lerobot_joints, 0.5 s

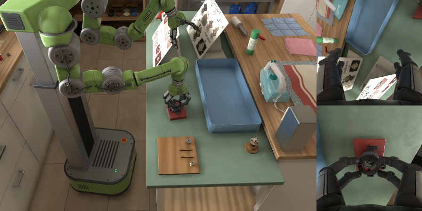R joints -20 -4 75 32 134 129 -46, 519 -41 63, 0 0 -100, -94 -34 0, 38, tips 19 -28 131, 18 27 131, -18 26 131, -18 -27 131. L joints 6 -16 84 76 117 152 144, 537 244 289, 50 5 -87, -72 -53 -45, 126, tips 18 74 147, 18 -74 147, -18 -74 147, -18 74 147. Torso joints 686. Camera 535 -984 1026, -8 69 -72, 99 12 0
{"right_j1.pos": -19.5, "right_j2.pos": -4.4, "right_j3.pos": 75.2, "right_j4.pos": 32.0, "right_j5.pos": 134.2, "right_j6.pos": 128.5, "right_j7.pos": -46.3, "right_grip.pos": 30, "right_thumb_x.pos": 19.0, "right_thumb_y.pos": -27.6, "right_thumb_z.pos": 130.7, "right_index_x.pos": 18.4, "right_index_y.pos": 26.7, "right_index_z.pos": 130.7, "right_middle_x.pos": -18.4, "right_middle_y.pos": 26.5, "right_middle_z.pos": 130.9, "right_ring_x.pos": -18.4, "right_ring_y.pos": -26.6, "right_ring_z.pos": 130.6, "left_j1.pos": 5.7, "left_j2.pos": -15.6, "left_j3.pos": 83.6, "left_j4.pos": 76.4, "left_j5.pos": 116.7, "left_j6.pos": 151.7, "left_j7.pos": 143.6, "left_grip.pos": 100, "left_thumb_x.pos": 18.4, "left_thumb_y.pos": 74.0, "left_thumb_z.pos": 146.6, "left_index_x.pos": 18.4, "left_index_y.pos": -74.1, "left_index_z.pos": 146.5, "left_middle_x.pos": -18.4, "left_middle_y.pos": -74.1, "left_middle_z.pos": 146.5, "left_ring_x.pos": -18.4, "left_ring_y.pos": 74.1, "left_ring_z.pos": 146.5, "t1.pos": 685.6}

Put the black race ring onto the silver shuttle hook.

{"right_j1.pos": -19.6, "right_j2.pos": -5.4, "right_j3.pos": 73.3, "right_j4.pos": 33.3, "right_j5.pos": 136.3, "right_j6.pos": 124.8, "right_j7.pos": -48.1, "right_grip.pos": 19, "right_thumb_x.pos": 18.9, "right_thumb_y.pos": -24.5, "right_thumb_z.pos": 129.5, "right_index_x.pos": 18.4, "right_index_y.pos": 21.9, "right_index_z.pos": 129.5, "right_middle_x.pos": -18.4, "right_middle_y.pos": 21.7, "right_middle_z.pos": 129.5, "right_ring_x.pos": -18.4, "right_ring_y.pos": -22.5, "right_ring_z.pos": 129.3, "left_j1.pos": 5.7, "left_j2.pos": -15.6, "left_j3.pos": 83.6, "left_j4.pos": 76.4, "left_j5.pos": 116.7, "left_j6.pos": 151.7, "left_j7.pos": 143.6, "left_grip.pos": 100, "left_thumb_x.pos": 18.4, "left_thumb_y.pos": 74.0, "left_thumb_z.pos": 146.6, "left_index_x.pos": 18.4, "left_index_y.pos": -74.1, "left_index_z.pos": 146.5, "left_middle_x.pos": -18.4, "left_middle_y.pos": -74.1, "left_middle_z.pos": 146.5, "left_ring_x.pos": -18.4, "left_ring_y.pos": 74.1, "left_ring_z.pos": 146.5, "t1.pos": 685.5}
